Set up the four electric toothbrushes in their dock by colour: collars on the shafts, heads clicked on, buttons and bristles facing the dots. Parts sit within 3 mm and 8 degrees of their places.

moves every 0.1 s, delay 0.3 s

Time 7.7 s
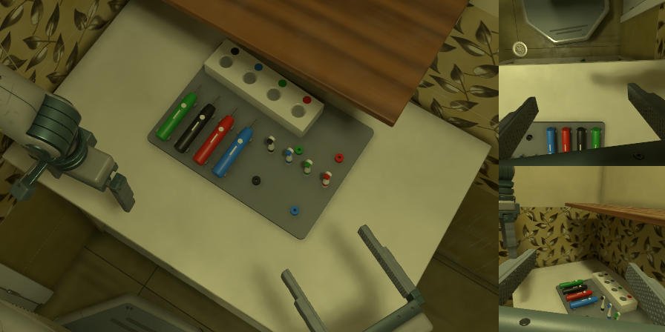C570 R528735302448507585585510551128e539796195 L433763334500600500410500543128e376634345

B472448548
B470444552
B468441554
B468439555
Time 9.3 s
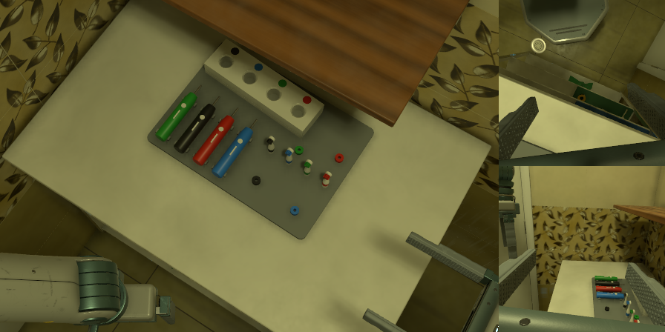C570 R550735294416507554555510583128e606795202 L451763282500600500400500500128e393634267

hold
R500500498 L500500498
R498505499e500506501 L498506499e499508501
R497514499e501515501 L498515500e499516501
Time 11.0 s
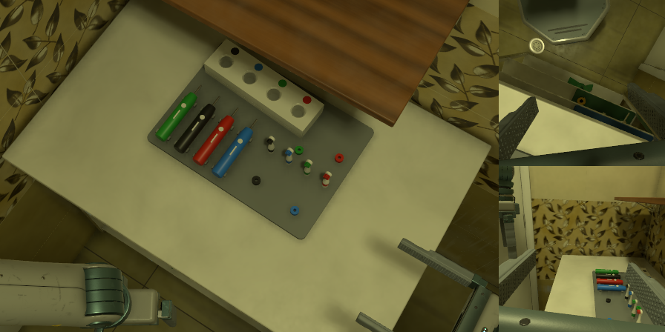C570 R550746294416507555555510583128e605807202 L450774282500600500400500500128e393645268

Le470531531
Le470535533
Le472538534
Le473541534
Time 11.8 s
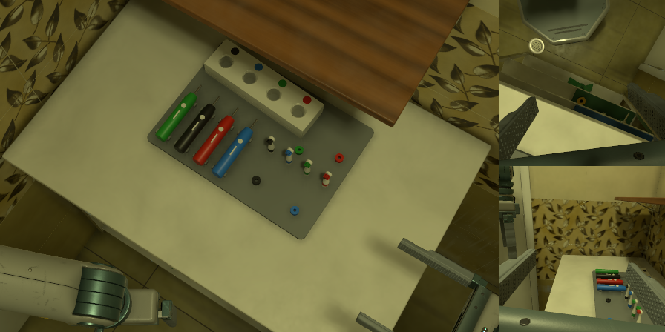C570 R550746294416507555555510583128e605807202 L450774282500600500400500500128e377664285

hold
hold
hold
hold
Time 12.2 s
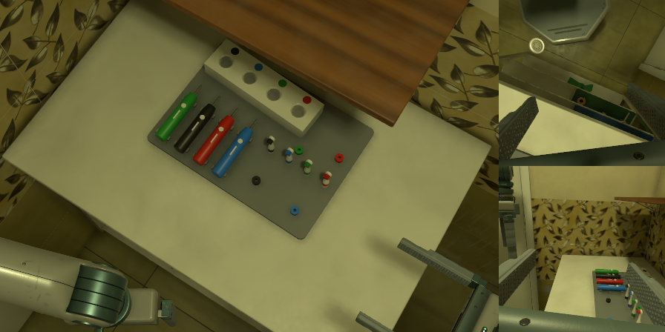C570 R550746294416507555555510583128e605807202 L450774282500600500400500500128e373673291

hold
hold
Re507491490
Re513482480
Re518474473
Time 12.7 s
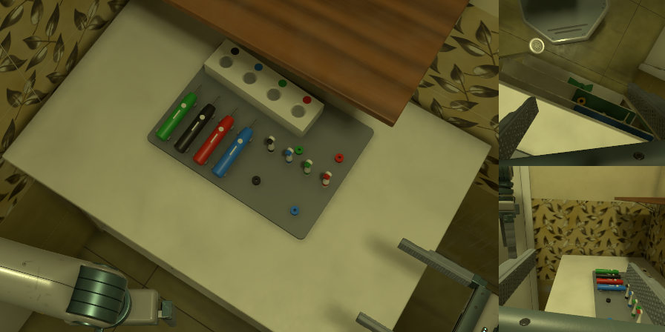C570 R550747294416507555555510583128e605807202 L450774282500600500400500500128e373674292

R499499498e519470472
Re519469473
Re518468475
Re517467477
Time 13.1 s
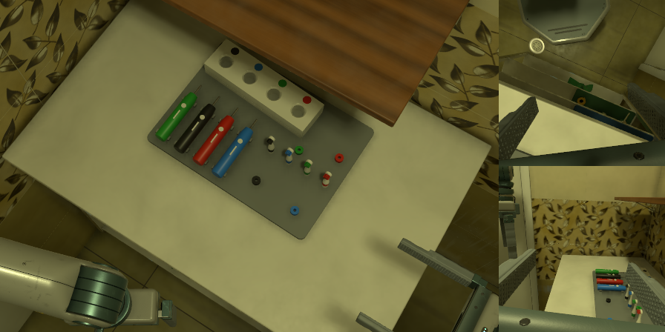C570 R550747293416507554555510583128e610800195 L450774282500600500400500500128e373673292

Re515467479
Re514467481
Re513467483
Re512468485
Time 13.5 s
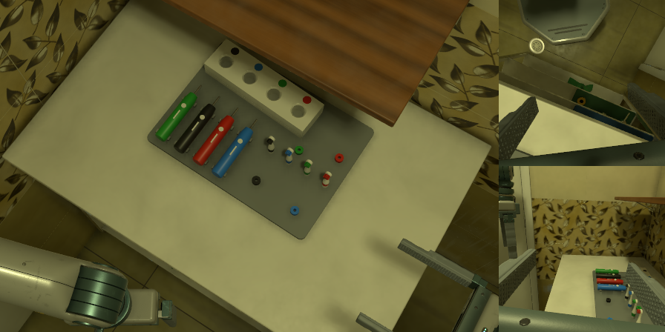C570 R550747294416507554555511583128e616789187 L450774282500600500400500500128e373674292

Re510474489
hold
hold
hold
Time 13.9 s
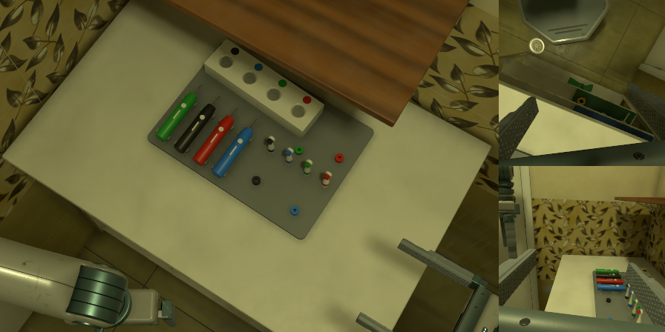C570 R550747294416507555555510583128e619779182 L450774282500600500400500500128e373674292

hold
R498498502499500502497 L501503505501499498497
R496497507498499504488 L504507512503497495489
R493495516497499508500 L508514525505494490500
R490493524495498512490 L512520536507491486491
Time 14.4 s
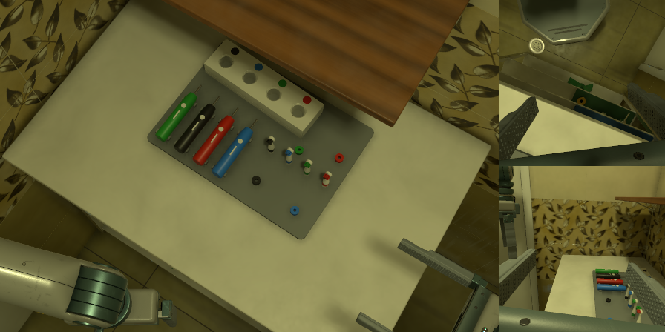C570 R550747294416507555555510583128e620778181 L450774282500600500400500500127e373674292

R488492532494498515500 L514525544509488483500e480527509
R488493536492498516490 L515528547510486482491
R488496540490500516500 L514528547510485481500
R488499542489501516490 L513528546510484481491
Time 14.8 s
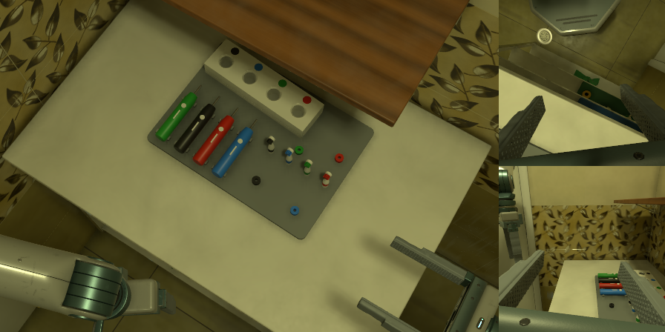C570 R548745301415499553551521583106e622776188 L454780292513599507401513492108e367681294

R488503546488502515500 L512528544509483481500
R488507549487504513490 L511527543509482482491
R489513551486506511500 L511525541508481483500e486551513
R490519551485508508490 L511523539507480484491e491552513
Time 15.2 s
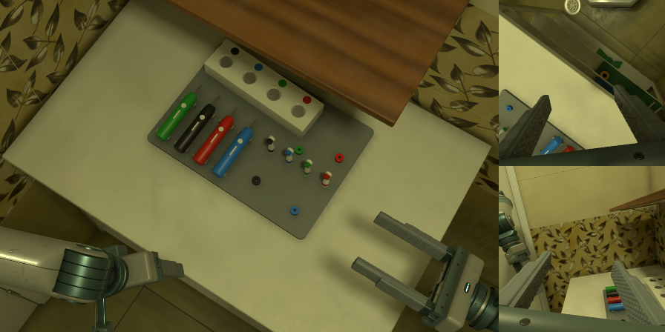C570 R544744312415491552546537581086e625774201 L458788306528594519407531479090e361693298

R492524549485510505500 L511521537506479485500e496552513
R495528547485512502491 L511518535506478486491
R499531542487514498500 L511514533505477487500
R502531536488515496490 L511510531504477488491
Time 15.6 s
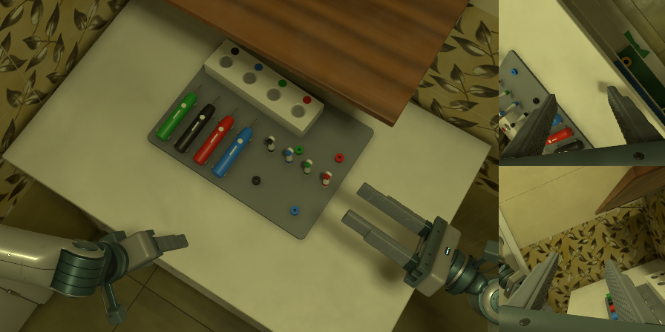C570 R541749329420489559545554571066e628769213 L462797319539586533421549464072e357709302

R505528528491514494500 L509507525502480490500
R507523520493512494500 L508504521501482491500
R508519515495511494490 L506502517501485492491
R508516512495510495500 L505502514500486493500e510517505
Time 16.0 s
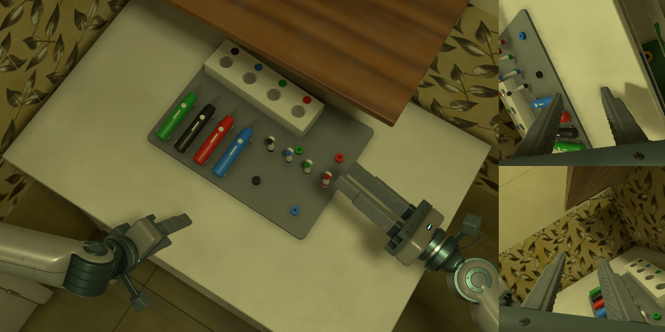C570 R541759343429499570554563555047e630760222 L466802330540579547439561449054e359723306

R508515510496509495500 L504501512500488494500
R509514509496508496500 L504500511500488495500
R509515508496508496500 L504499510500489495500
R509516509496508495495 L504499511499488495495
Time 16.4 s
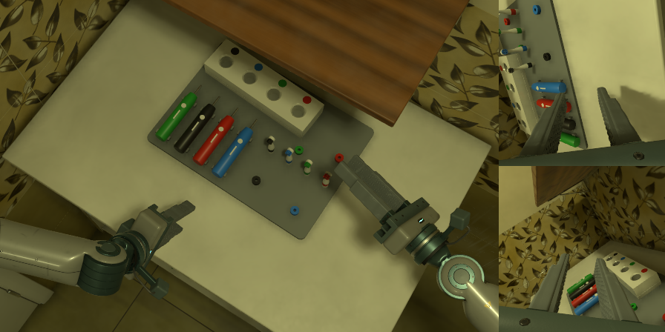C570 R543765349438507578564563544037e631750226 L468803336538575553454566440045e362730308

R510521512494511494500e498494514 L504499514498485493500
R512526516492513492500e497499517 L505499517497481491500
R511531519490514491500 L505499518496478490500
R510533521488513490500 L505498518495477489500
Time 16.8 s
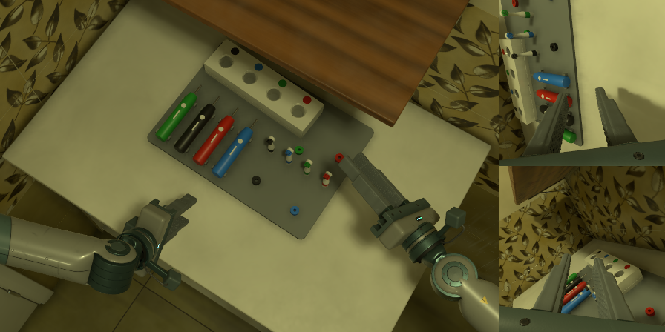C570 R546770353448514584571561534032e631746229 L470803340534574558469567433040e365733309

R508534521487512490500 L505498517494477489500
R506533521486512490500 L504498516494477489500e518510506
R503532520486511490500 L503498516493478489500e517508505
R502531519485510490500 L502499515492478489500e514510504
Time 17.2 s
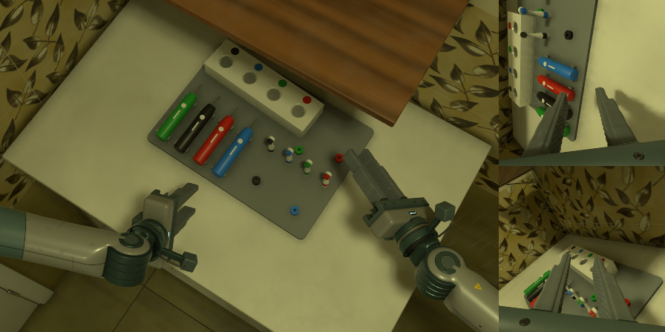C570 R550779359461527588580558518032e629746236 L472803346529574561491566425040e370738311

R500528518485509490500 L501499515491479489500e513510503
R498526516485508489500 L501500514491479489500
R497523514484507489500 L501499515490480488500
R497521512484506489500 L502499516490480488500
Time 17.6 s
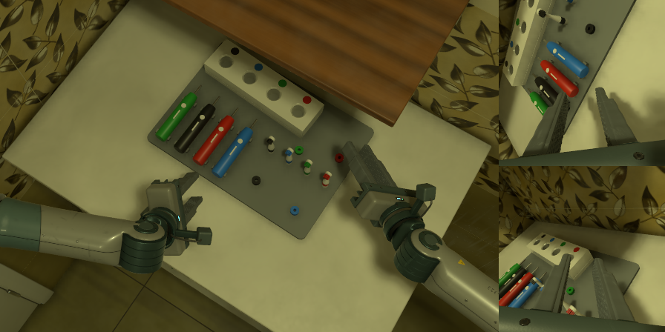C570 R552791367476546586587549498032e625748248 L473803352522576561521557421040e374741312

R496517510484506489500 L501499517489480487500
R496515508484505489500 L501499518489481487500
R495511506484505488500e476489541 L501499519488481486500
R496508504484505488500 L501498521488482485500
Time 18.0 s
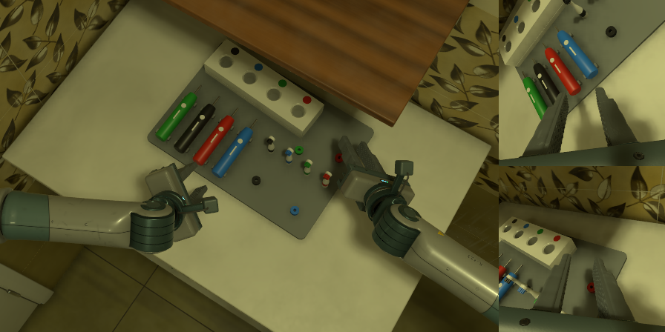C570 R551798371487561578591538485032e620747261 L474803356519580557543546422040e377744313

R495504501485504487500 L501497523489483485500
R496501499485504487500 L500497524489484484500
R496497498485504488500 L499496525490484484500
R496495497486503489500 L499495524490485485500
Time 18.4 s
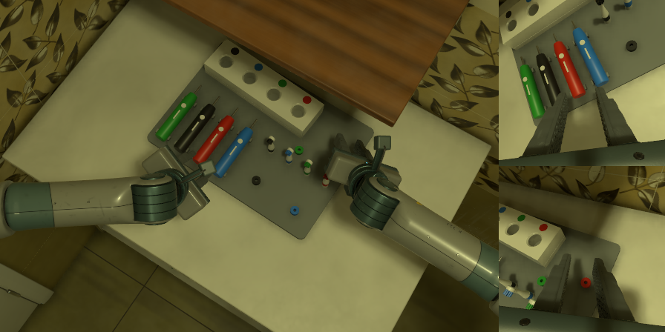C570 R550802374500574567594523475032e612744273 L475803363520584550564527428040e378748313

R497494496489503491500 L499496519492488488500
R498495496493502493500 L499497513495492491500
R499496497496501496500
L499498502
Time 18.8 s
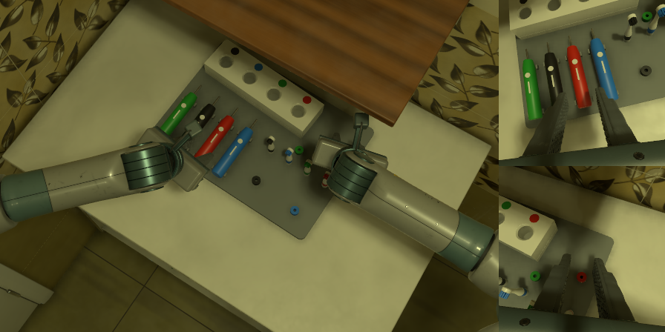C570 R549802373512583554595506469032e605740283 L475802371526586543579507439040e378751312

hold
hold
hold
hold
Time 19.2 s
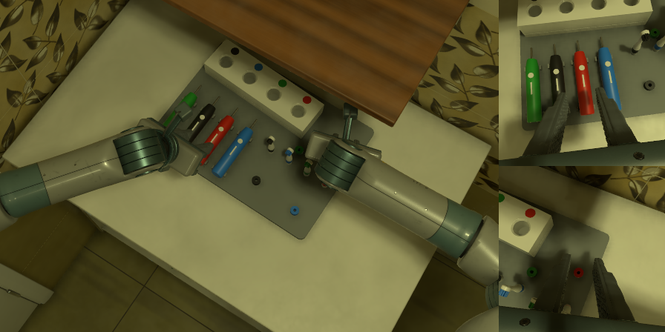C570 R549801373517585549595500467032e603739285 L475802374529586542582500443040e377752312

hold
R498498499 L498498498
R497498499
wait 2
R499498499
hold
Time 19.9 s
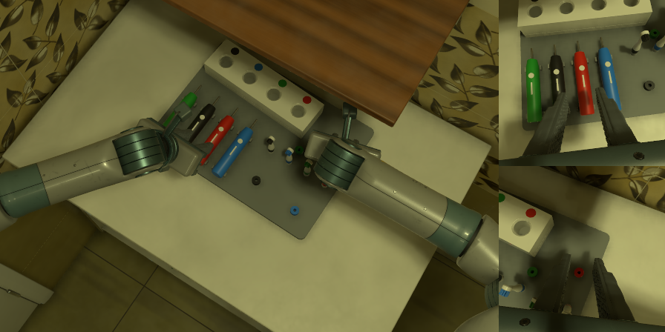C570 R548801373517585549595500467032e602739285 L475801374529586542582500443040e377752312

hold
R498502495 L500504499499500500500
R497507492500501500500 L500509499499500501500
R497514489 L501515499498500501500
R497519489501502500500 L501518499498500501500
R498519492 L501516499
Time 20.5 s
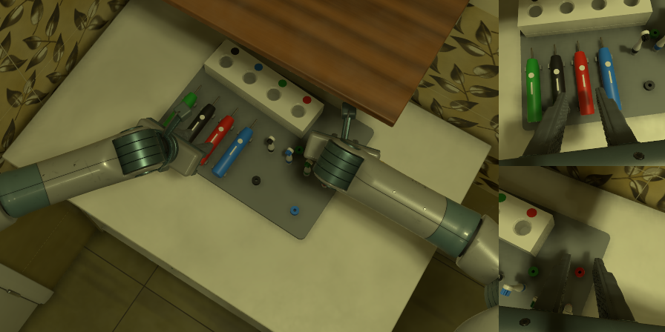C570 R548802372517585549594500467032e603739285 L475803374529586541582500443040e377752312

R498516495 L500512499499500501500
R499509497
hold
hold
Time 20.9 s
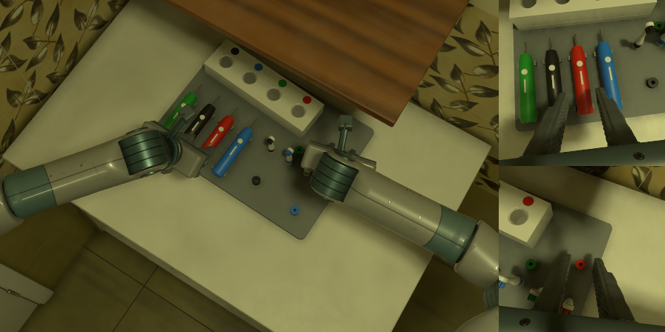C570 R548808370518585550594500466032e603742285 L476808374528587540582500443040e379755312

R499499499
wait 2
R499501500 L500502500
R500505501500500499500 L502506502
R501511504 L504513505500499500500
R502516506 L505518508
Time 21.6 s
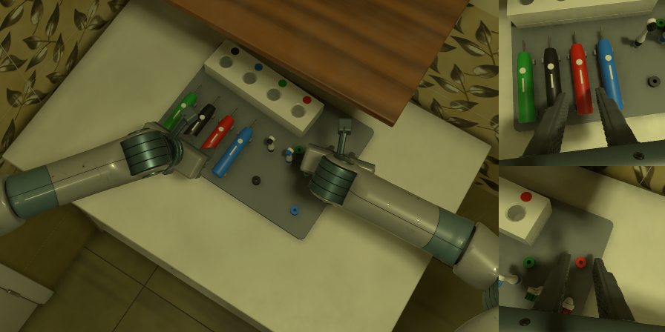C570 R547809369518585550594500466032e603743284 L475809374527588539582500443040e379755312

R502519508 L506521509
R503519508500500500500 L506521509
R502517506 L505518508
R501514505 L504514506
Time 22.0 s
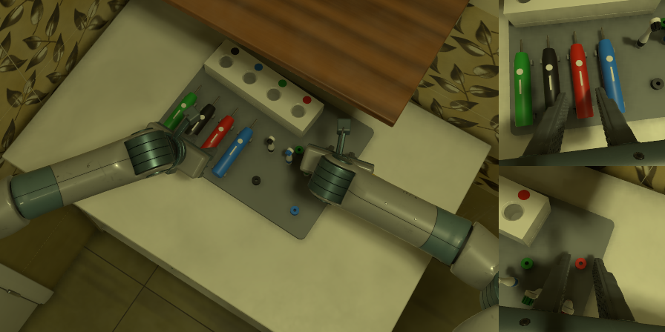C570 R548813371518585549594500466032e602745285 L477813376527588539582500443040e382758312

R501510503 L503510504
R500507502 L501506503
L500503501
hold
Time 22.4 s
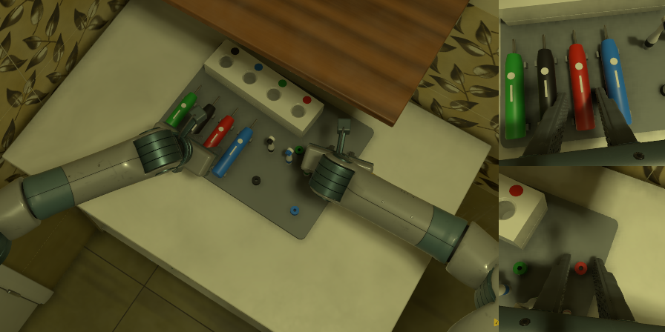C570 R549820373518585549594500466032e601748286 L479820379527588539583500444040e385761312

hold
R499499499500500500468 L499499499500500500460
hold
hold
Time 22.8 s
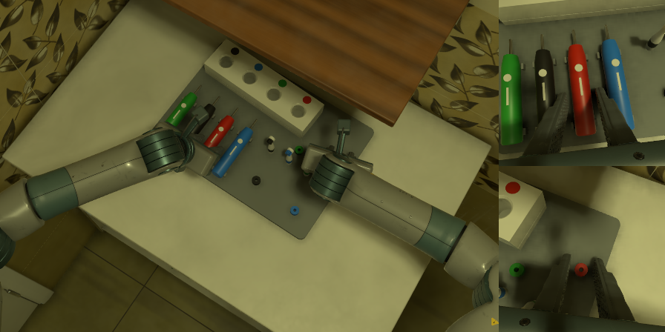C570 R549821374518585549594500466032e601748286 L479821379527588540583500444040e386761312

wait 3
R499495499 L499495499
R499490499 L499490499
R498478499 L499479499501501499500
R496467498501499501500e502483500 L500470498502502498500e495483503
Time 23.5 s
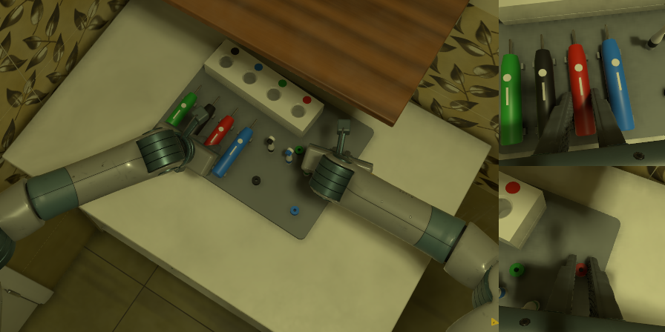C570 R549821374518585549594500466016e601748286 L479821379527588539583500444026e386761312

R490460495501496503500 L501467496504505495500e486486500
R483460491502493505500 L502470493506508492500e479495496
R476465488503490507500 L502478491509512489500
R471469486504488509500 L503485490511514486500
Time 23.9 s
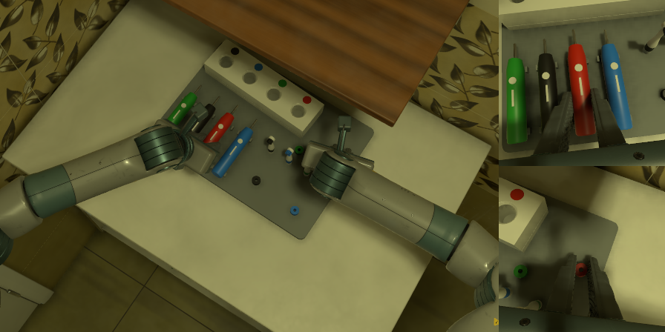C570 R548812374517585550594501467016e602744286 L480813379529587540581499442026e384757313

R468473484505487511500 L503490489513516485500
R468474484505487511500 L504491488513516484500
R467475483505487511500 L504491488513517484500
R467475483505487511500 L504491487513517484500
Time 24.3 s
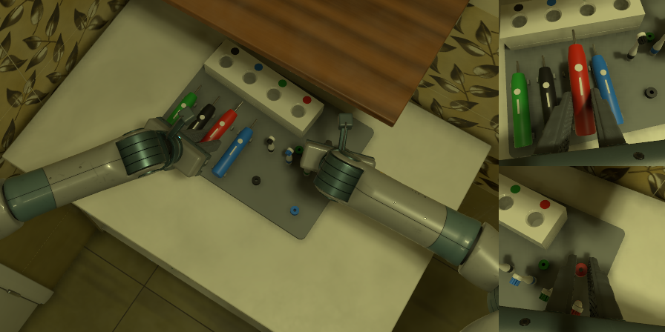C570 R540802370503584555597511479016e606740282 L481808376546577544572496431026e373761309

R467475483505487511500 L503491487513517484500
R467475482505487511500 L503490486513517484500
R467474482505486511500 L503490485513517484500
R467474482505486511500 L502491485513516484500
